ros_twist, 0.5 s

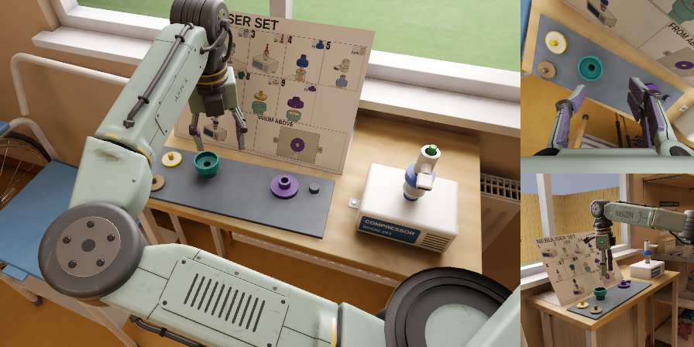R 730 -64 124, -1 1 -100, -47 -88 0, 69. Camera 251 179 647, 53 -37 -77, -61 -79 -4

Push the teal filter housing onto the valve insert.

twist: {linear: {x: 0.057, y: 0.040, z: -0.074}, angular: {x: -0.01, y: 0.00, z: 0.00}}
gripper: {position: 0.069}
